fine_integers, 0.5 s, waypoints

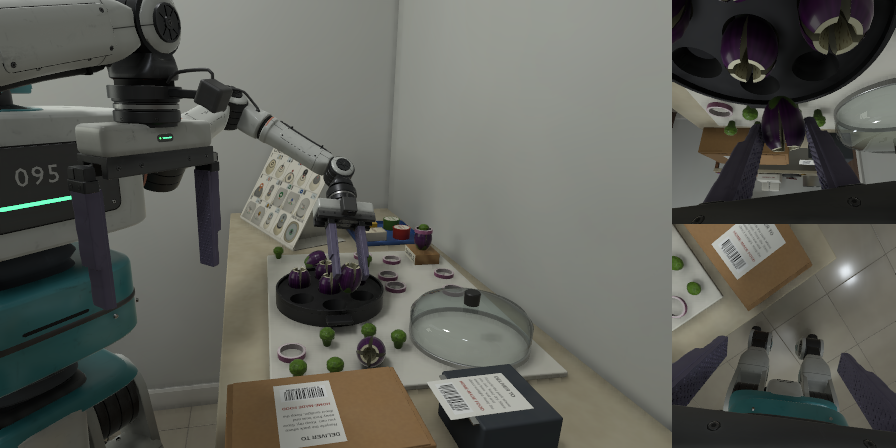R 302 41 257, 0 0 -100, 0 -100 0, 128. L 301 482 107, 48 -59 -65, 68 72 -14, 48. Base. Camera 707 -259 455, -49 82 -28, 85 52 2
30185,4102,25721,-31413,-2,26,12800,30084,48171,10713,8048,22050,-5480,4783,0,0,0

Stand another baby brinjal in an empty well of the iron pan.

30192,4089,25724,-31415,-2,2,12800,28041,45582,9629,9452,20388,-4878,4503,1,-1,-4
